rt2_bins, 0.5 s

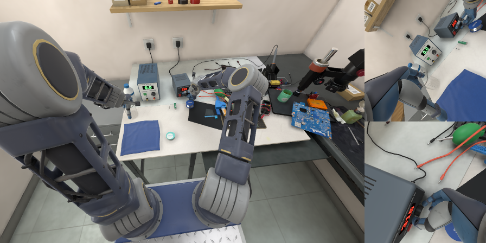R 862 -124 29, 50 68 -54, 10 -67 -74, 20, tips 13 16 104, 13 62 105, 6 37 62, -8 34 55. L 624 185 179, 0 0 -100, -100 0 0, 62, tips 13 10 103, 13 -89 104, 5 -39 71, -9 -34 71. Camera 137 -9 679, 61 -7 -79, -12 -99 0

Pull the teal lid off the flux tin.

0 124 124 132 128 127 131 191 128 128 128 128 128 128 128 128 128 128 128 128 127 125 127 128 128 119 103 128 120 127 128 136 127 128 128 127 128 127 125
